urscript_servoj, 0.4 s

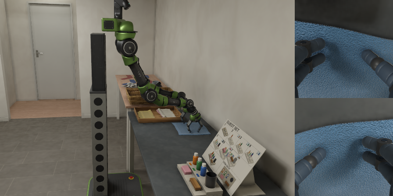R joints -14 21 59 -18 -43 -151, 636 -110 827, 0 1 -100, -99 11 1, 50, tips 0 -34 146, 12 33 146, -12 34 147. L joints -16 22 57 -20 -42 -150, 639 90 829, 1 1 -100, 100 7 1, 50, tips 0 34 146, 12 -34 147, -12 -33 147. Torso joints 748. Base. Camera -21 -1920 1632, 14 95 -28, 99 -14 3
servoj([-0.2376, 0.3626, 1.0214, -0.3197, -0.7422, -2.6303]) # right
rq_move(153) # right
set_thumb([0.000, -0.034, 0.146]) # right
set_index([0.012, 0.033, 0.146]) # right
set_middle([-0.012, 0.034, 0.147]) # right
servoj([-0.2764, 0.3810, 0.9947, -0.3437, -0.7293, -2.6159]) # left
rq_move(153) # left
set_thumb([0.000, 0.034, 0.146]) # left
set_index([0.012, -0.034, 0.147]) # left
set_middle([-0.012, -0.033, 0.147]) # left
set_torso([0.748])
set_base([0.000, 0.000, 0.0000])

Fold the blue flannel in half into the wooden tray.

servoj([-0.2375, 0.3756, 0.9698, -0.3335, -0.7054, -2.6123]) # right
rq_move(154) # right
set_index([0.012, 0.034, 0.146]) # right
servoj([-0.2771, 0.3946, 0.9414, -0.3602, -0.6920, -2.5932]) # left
set_thumb([0.000, 0.034, 0.145]) # left
set_base([0.000, 0.000, -0.0002])
